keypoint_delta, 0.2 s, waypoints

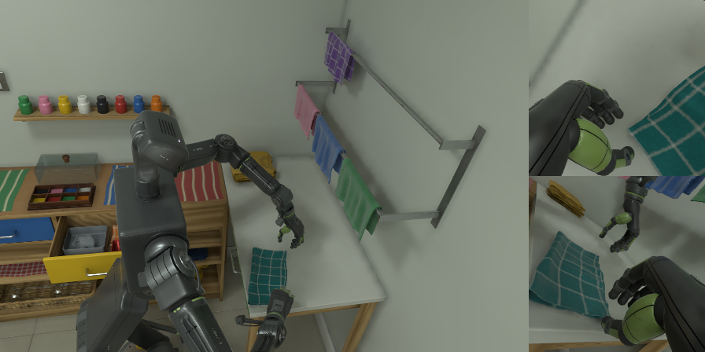R 156 1169 812, 15 84 52, 22 -54 81, 23, tips 15 28 125, 21 66 125, 4 66 125, -13 66 122, -28 69 110. L 201 1147 1078, -26 96 5, -95 -27 18, 39, tips 14 -20 124, 21 -74 125, 4 -74 125, -13 -74 122, -28 -77 109. Base. Camera 1383, 6 60 79, 100 -10 0

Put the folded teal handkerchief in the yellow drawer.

R493493490501500501503494507t500500500i500500500m500499500r500500500l500500500 L492491497507504509514501496t500500500i500499500m500499500r500499500l500500500
